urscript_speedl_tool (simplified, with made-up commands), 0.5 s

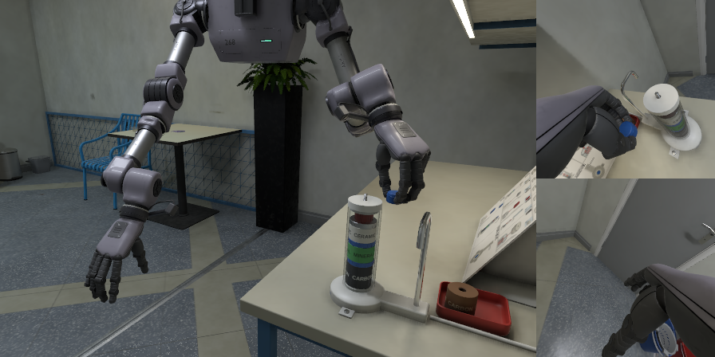R -314 440 688, 0 100 0, -33 0 -94, 96, tips 15 -12 123, 26 105 124, 5 106 125, -16 106 122, -40 102 103. L 239 212 630, 1 100 0, -37 0 93, 21, tips 15 -29 124, 22 -65 125, 5 -66 125, -12 -43 56, -28 -40 51. Base. Camera 1226, 0 28 96, 100 0 0

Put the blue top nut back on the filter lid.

right: speedl(in_tool([0.000, 0.000, 0.000, 0.00, 0.00, 0.00]), a=5)
right: rq_move(0)
right: set_thumb([0.000, 0.000, 0.000])
right: set_index([0.000, 0.000, 0.000])
right: set_middle([0.000, 0.000, 0.000])
right: set_ring([0.000, 0.000, 0.000])
right: set_little([0.000, 0.000, 0.000])
left: speedl(in_tool([0.145, -0.025, -0.072, 0.01, 0.00, -0.02]), a=5)
left: rq_move(238)
left: set_thumb([0.000, 0.010, 0.004])
left: set_index([0.000, -0.005, 0.001])
left: set_middle([0.000, -0.004, 0.001])
left: set_ring([0.000, 0.000, 0.000])
left: set_little([0.000, 0.000, 0.000])
set_base([0.000, 0.000, 0.000])
